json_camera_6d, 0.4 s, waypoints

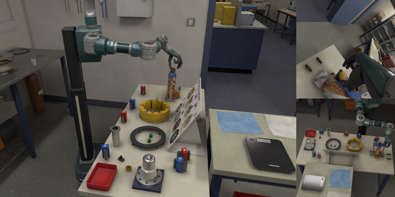R 202 -239 1736, 0 96 29, 100 -1 5, 40, tips 6 16 124, 24 71 125, 7 71 125, -10 40 66, -21 38 59. Base. Camera 1601, 0 -89 -46
{"arm": {"position": [0.202, -0.239, 1.736], "rotation": [-0.052, -0.287, 0.957, 0.999, -0.014, 0.050], "gripper": 0.040, "thumb": [0.006, 0.016, 0.124], "index": [0.024, 0.071, 0.125], "middle": [0.007, 0.071, 0.125], "ring": [-0.010, 0.040, 0.066], "little": [-0.021, 0.038, 0.059]}, "base": [0.000, 0.000, 0.000]}

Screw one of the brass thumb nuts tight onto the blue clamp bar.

{"arm": {"position": [0.191, -0.241, 1.740], "rotation": [-0.051, -0.290, 0.956, 0.999, -0.017, 0.048], "gripper": 0.034, "thumb": [0.016, 0.023, 0.125], "index": [0.024, 0.071, 0.125], "middle": [0.007, 0.071, 0.125], "ring": [-0.010, 0.040, 0.066], "little": [-0.021, 0.039, 0.059]}, "base": [0.000, 0.001, 0.004]}
